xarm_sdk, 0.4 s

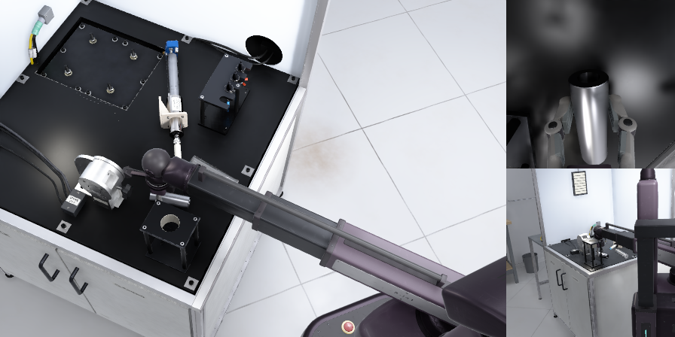R 645 553 21, 0 0 -100, 84 -55 0, 34. Camera -81 675 1487, 43 -24 -87, -37 -93 7
arm.set_servo_cartesian([644.6, 552.9, 20.9, 179.8, 0.0, 56.7])
arm.set_gripper_position(415)

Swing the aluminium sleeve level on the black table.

arm.set_servo_cartesian([643.6, 552.8, 19.7, 179.8, 0.1, 56.7])
arm.set_gripper_position(684)
